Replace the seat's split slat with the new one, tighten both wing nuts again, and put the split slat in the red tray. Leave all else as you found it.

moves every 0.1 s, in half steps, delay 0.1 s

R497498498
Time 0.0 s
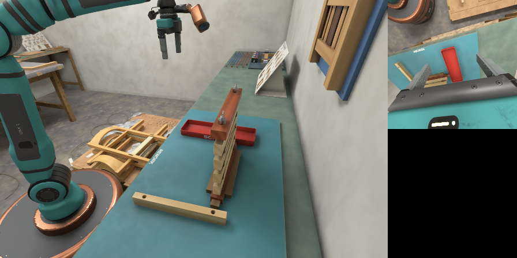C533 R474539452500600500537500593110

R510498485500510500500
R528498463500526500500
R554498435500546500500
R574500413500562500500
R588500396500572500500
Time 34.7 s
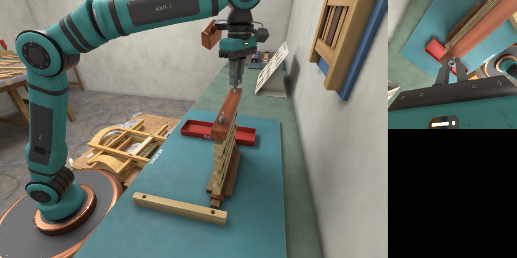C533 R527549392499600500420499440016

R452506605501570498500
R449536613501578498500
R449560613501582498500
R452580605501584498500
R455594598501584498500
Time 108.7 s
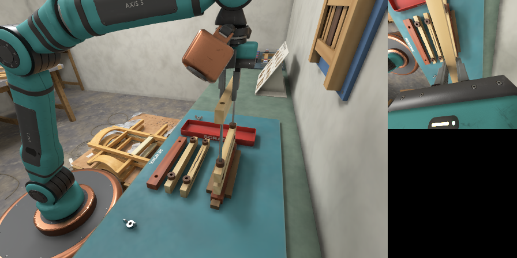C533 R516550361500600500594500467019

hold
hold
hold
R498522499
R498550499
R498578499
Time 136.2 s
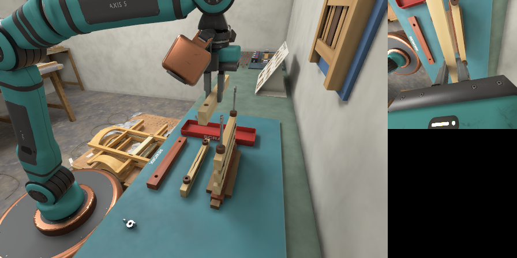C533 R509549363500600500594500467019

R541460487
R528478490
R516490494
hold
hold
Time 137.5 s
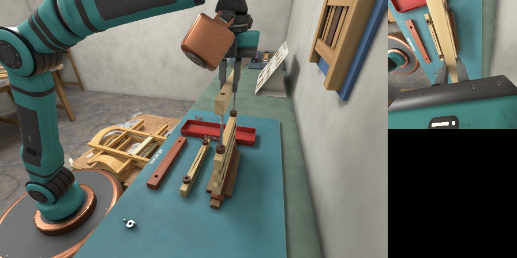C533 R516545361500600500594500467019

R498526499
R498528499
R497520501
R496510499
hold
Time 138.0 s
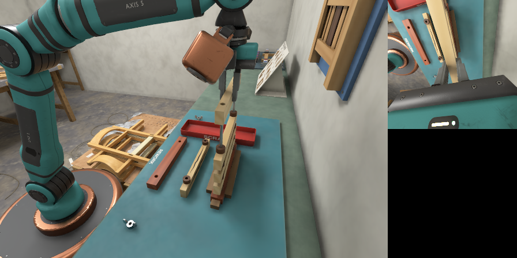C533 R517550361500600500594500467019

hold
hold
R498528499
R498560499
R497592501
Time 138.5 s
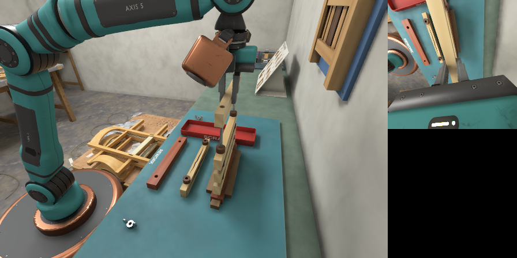C533 R516552361500600500594500467019

R497600501
R497586501
R498566499
R498538499
hold
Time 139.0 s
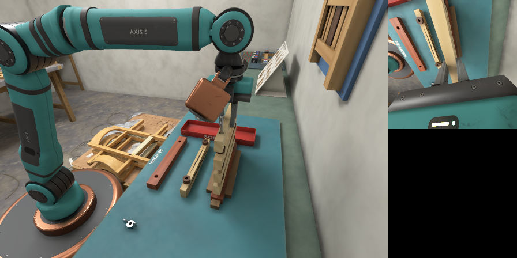C533 R517571361500600500594500467019

hold
hold
R497498501500500500516
hold
hold
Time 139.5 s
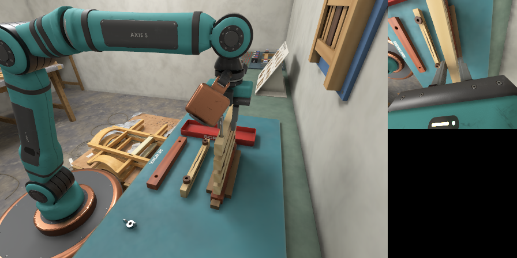C533 R517571361500600500594500467035

hold
R498492499
R498466499
R496440499
R479430502506504499500
R456440504512510496500
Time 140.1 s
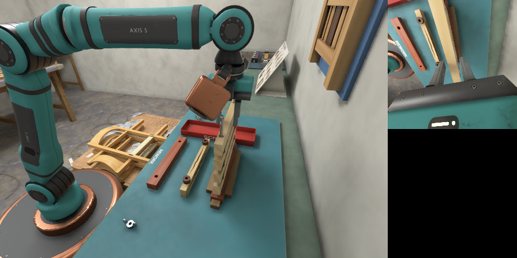C533 R516565361500600500594500466035

R423472498517518492500
R398504493521522490500
R394544485524524490500
R402576477525526488507
R422602468525528488500
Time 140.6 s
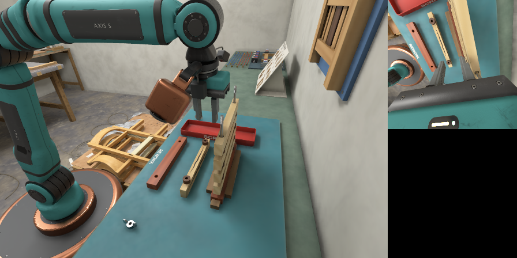C533 R499567360508599514589500454042

R436614466525528485500
R450618463523526484500
R459614465520524485500
R467602467516522487500
R472586474514518490500
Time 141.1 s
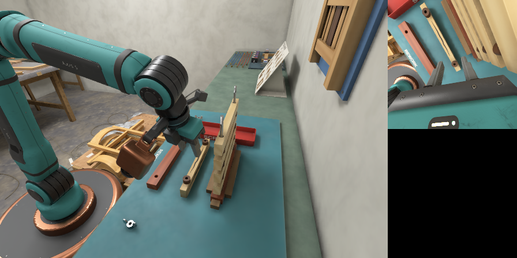C533 R490588353520594526580500440042

R479564481510514492500
R485546487507510493500
R490528490
R493514495502504497500
hold
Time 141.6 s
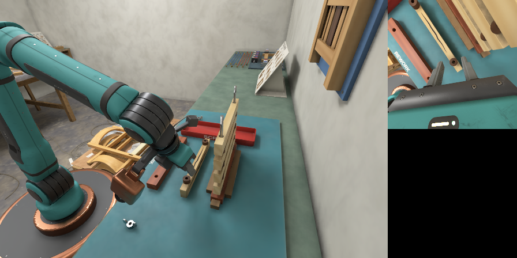C533 R486599350527591530575500433042

hold
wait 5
R498520499
R498542499
R498556499
R497554501
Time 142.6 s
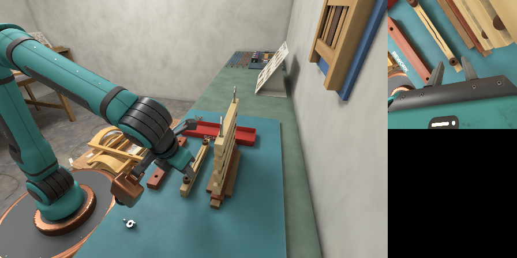C533 R486602349528591530574500433042

R497536501
hold
R499506502
hold
R499498502500500500460
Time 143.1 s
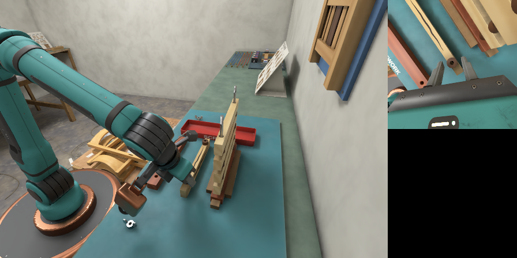C533 R486610349528591530574500433042

R499498502500500500460
R497498501500500500464
hold
hold
R500498500
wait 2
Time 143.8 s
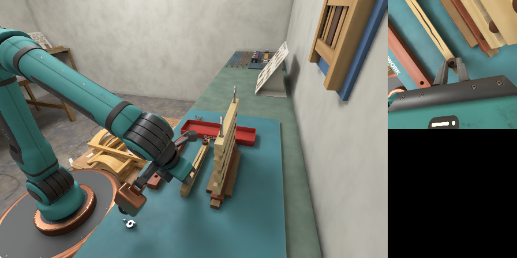C533 R486610349527591530574500433021

hold
R499464502
R500428500
R504388501
R509364501
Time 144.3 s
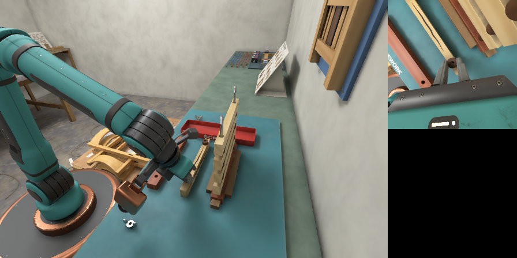C533 R487604349527591530574500433021

R513354502
R516348501
R516348501
R517348500
R516354501
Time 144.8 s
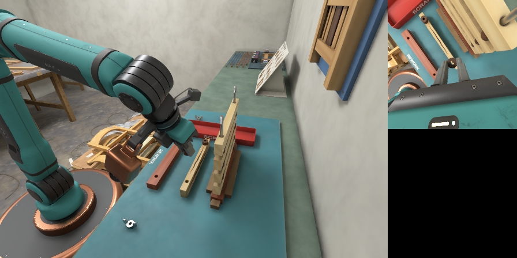C533 R489578349527591530574500433021

R518364502
R518384502
R516404501
R514430500
R512452501
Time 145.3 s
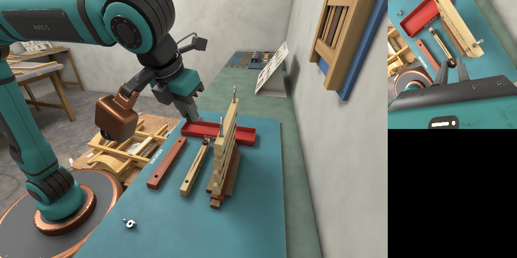C533 R493552349527591530574500433021

R506472502
hold
hold
hold
hold
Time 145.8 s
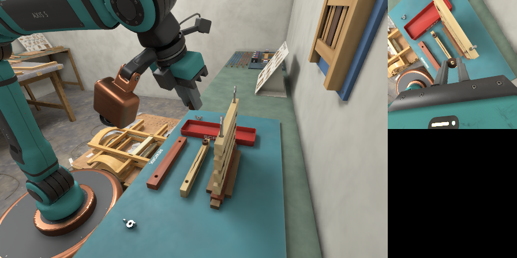C533 R494547349527591530574500433021

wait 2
R520500492
R542502485
R562504480
R569506477
R562502480
R550500483
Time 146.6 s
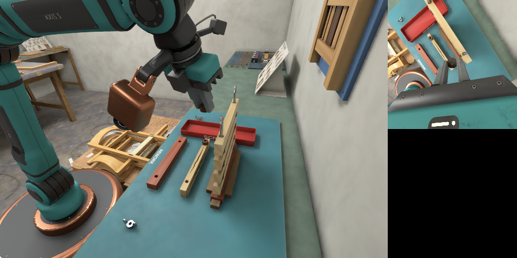C533 R504548346527591530574500433021

R537500489
R523500491
R512502496
R504504498
R500512500
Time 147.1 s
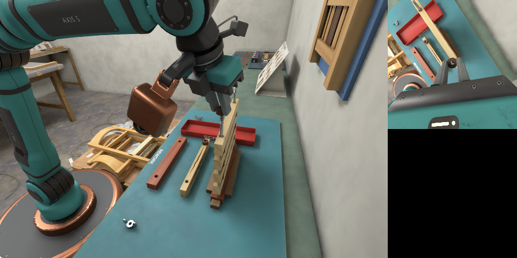C533 R510549344527591530574500433021

R499516502
R497514501
hold
hold
hold
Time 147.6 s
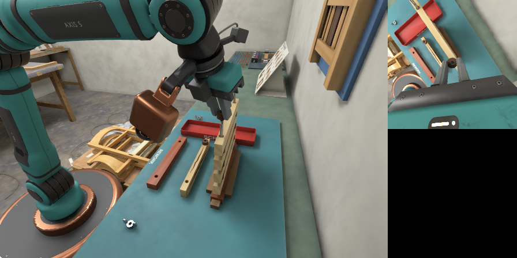C533 R510551344527591530574500433021

R499520502
R499542502
R499560502
R497562501
R497550501
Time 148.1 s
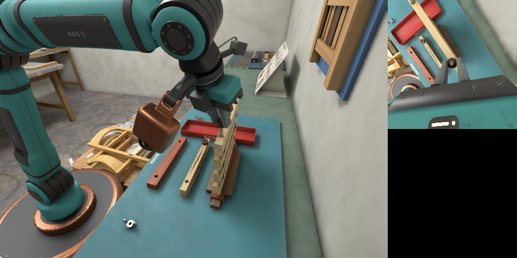C533 R510559344527591530574500433021

R497538501
hold
hold
R497502501
hold
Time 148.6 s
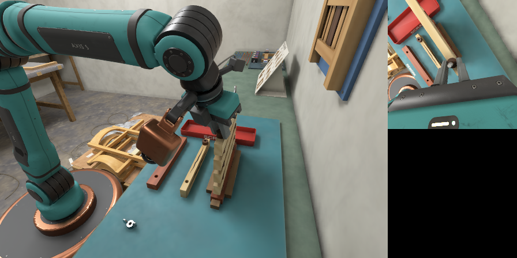C533 R510564344528591530574500433021

hold
R499498502500500500517
hold
hold
hold
R488488489
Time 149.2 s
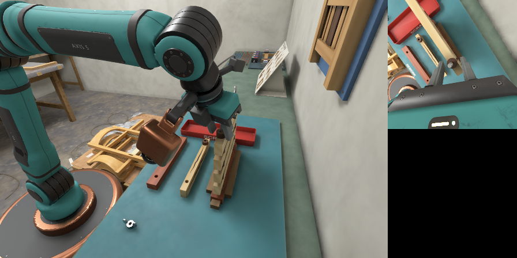C533 R510564344527591530574500433038

R472474471
R454464461
R441466469
R432482497
R421504533
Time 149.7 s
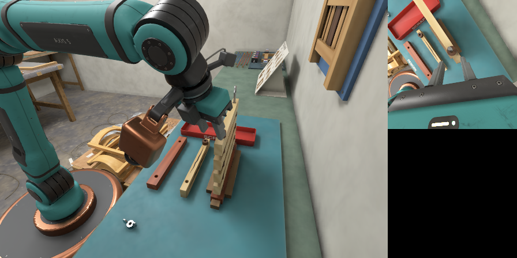C533 R504560339528591530574500433038

R421524569
R434546596
R459562610
R482574614
R503578616499500502504
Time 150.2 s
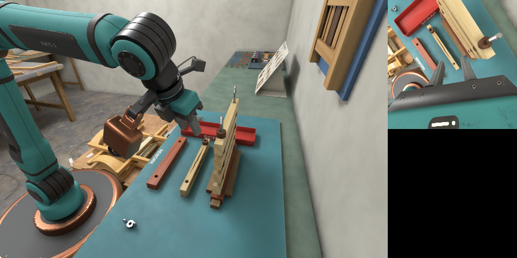C533 R491569356528591530574500433038

R517580613
R525582612
R531582611
R532582609
R532578605
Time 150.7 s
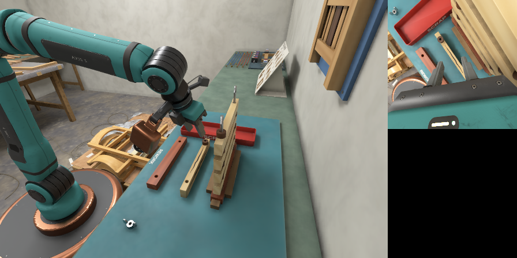C533 R497585378527592530574500433042

R531570596
R526562583
R521548565
R515536549
R508524534
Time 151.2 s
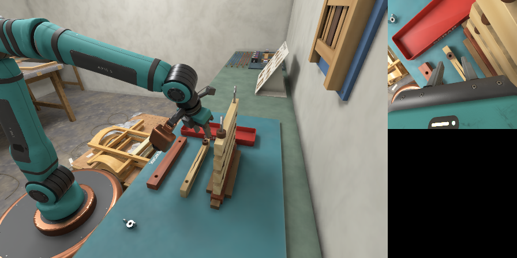C533 R502597393527592530574500433042

R505514521
hold
hold
hold
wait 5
R500520500
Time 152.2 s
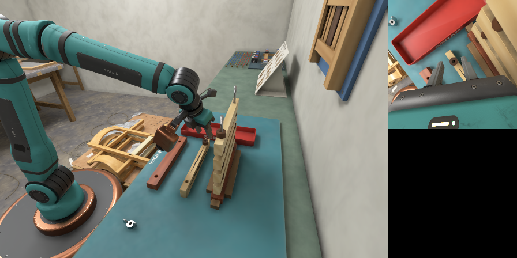C533 R503600397527592530574500433042

R500542500
R500556500
R498552499
R497534501
R498516499
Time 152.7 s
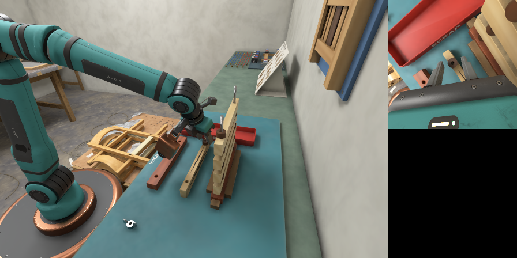C533 R503608397527592530574500433042

hold
hold
R498498499500500500460
R497498501501500498460
R497498501501500498461
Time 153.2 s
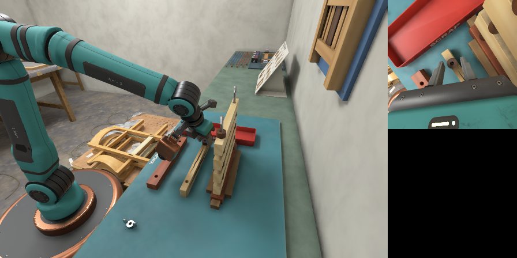C533 R503610397527591530574500433021

hold
hold
hold
R498464499
R501428498
R506388499
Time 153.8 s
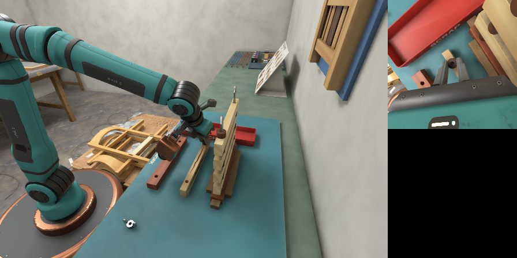C533 R503608397528591530574500433021

R510364500
R513354499500500500500
R514348500
R514348500
R516348501
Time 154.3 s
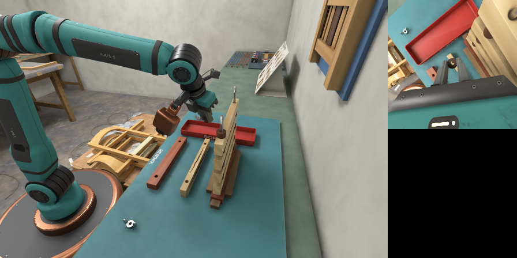C533 R506581397527591530574500433021

R517354500
R517364500
R514382500
R514404500
R512430501
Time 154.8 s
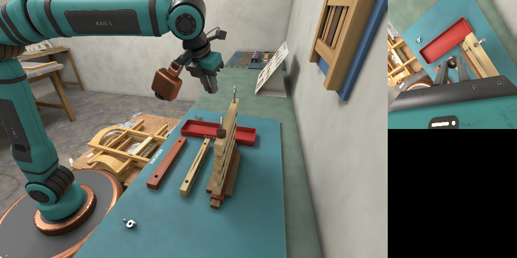C533 R510553397527591530574500433021

R510452500
R507472500
hold
hold
hold
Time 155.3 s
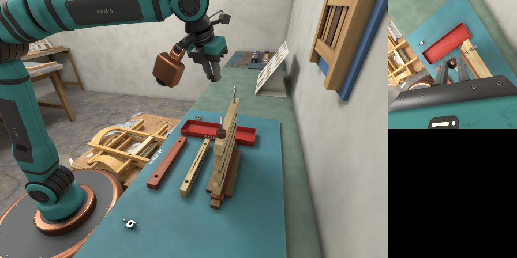C533 R511547397528591530574500433021

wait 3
R518500491
R540500484
R562504477
R567504476
R561502479
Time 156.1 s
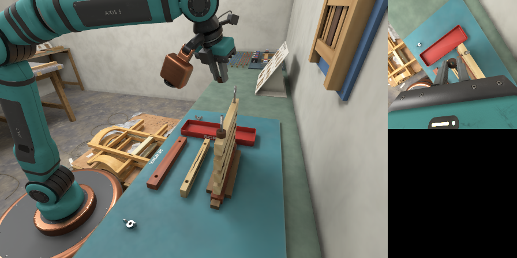C533 R518548394527591530574500433021

R550500481
R536498486
R524498490
R512502493
R504504498
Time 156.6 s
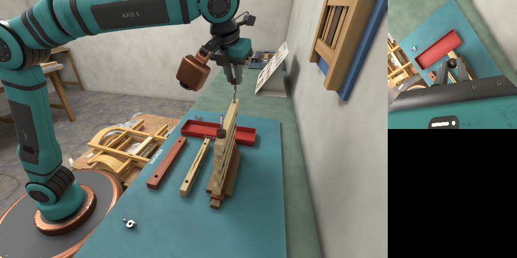C533 R527548391527591530574500433021

R498512499
R498516499
R497514498
hold
hold
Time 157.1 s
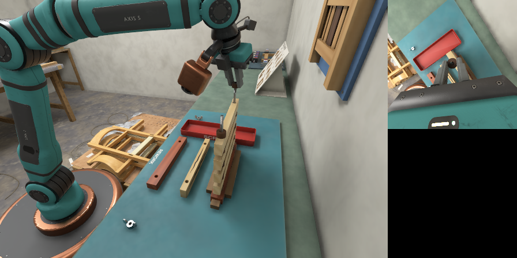C533 R527551391527591530574500433021

hold
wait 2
R497518501
R497540501
R497558501
R498562499
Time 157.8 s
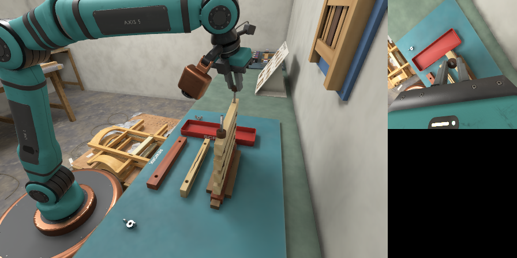C533 R527557391528591530574500433021

R497552498
R497538498
R497522498
hold
hold
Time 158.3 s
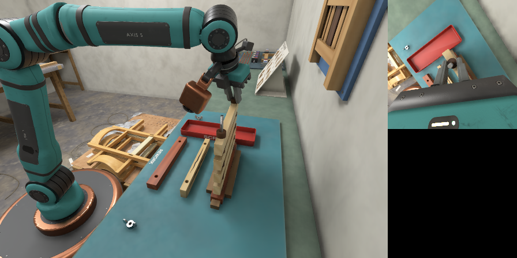C533 R527564391528591530574500433021

hold
R498498499500500500517
hold
hold
R497496501
R486486488
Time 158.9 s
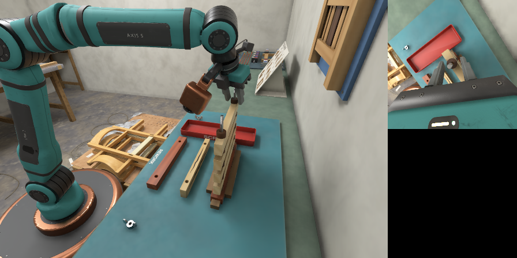C533 R527564391528591530574500433038

R468470469
R441466452496496502500
R412478452493490507500
R387502459488484511500
R369524468483480515500
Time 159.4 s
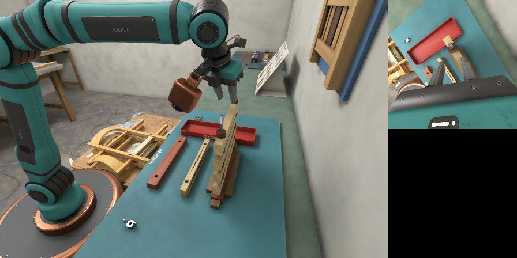C533 R518561385525592529576500435038

R358542473480476515500
R355556478477476516500
R358568478477474516516
R364580479475474515500
R374590479477474513500
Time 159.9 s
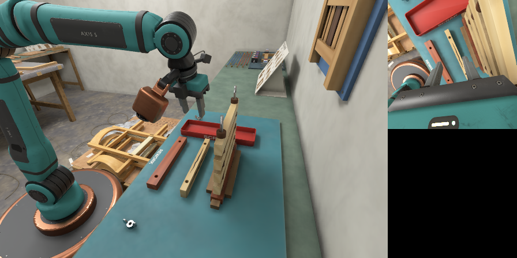C533 R489572379511598518586500449054

R387600481477476513500
R403600482478478511500
R423596486479480510500
R440580488483484508500
R458564491487488505500
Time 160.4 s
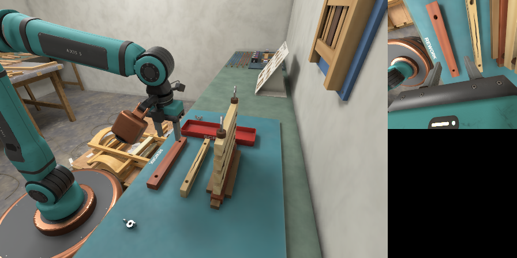C533 R470592376502600504593500463054

R473544494491492503500
R483526496
R491512499497496501500
hold
R497500501
